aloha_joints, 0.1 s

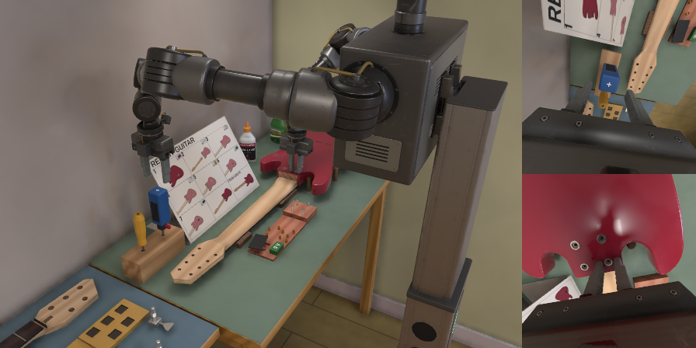R joints 75 39 -117 94 -54 -13 53, 467 -318 87, 0 0 -100, -100 2 0, 20. L joints 96 15 -117 65 -69 15 51, 635 205 272, 0 0 -100, -100 2 0, 60. Torso joints 937. Base. Camera -230 1084 951, 45 -75 -49, -86 -51 -1
[1.672, 0.255, -2.035, 1.128, -1.212, 0.270, 0.882, 0.54, 1.317, 0.689, -2.044, 1.635, -0.941, -0.235, 0.933, 0.18, 0.937, 0.000, 0.000, 0.000]

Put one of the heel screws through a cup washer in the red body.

[1.673, 0.256, -2.035, 1.130, -1.212, 0.270, 0.883, 0.54, 1.338, 0.690, -2.051, 1.667, -0.951, -0.237, 0.961, 0.18, 0.936, 0.000, 0.000, -0.001]
